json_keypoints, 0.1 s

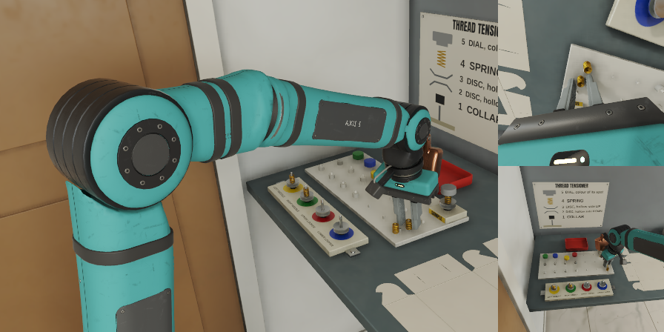R 674 270 30, 14 8 -99, -51 86 0, 21. Camera 163 -444 600, 24 87 -43, 94 -32 -14
{"arm": {"points": [657.5, 260.4, 148.9, 684.2, 252.4, 30.5, 663.5, 287.3, 30.4]}}

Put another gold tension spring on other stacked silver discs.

{"arm": {"points": [655.9, 259.6, 148.3, 680.3, 257.4, 30.0, 665.6, 281.8, 30.0]}}
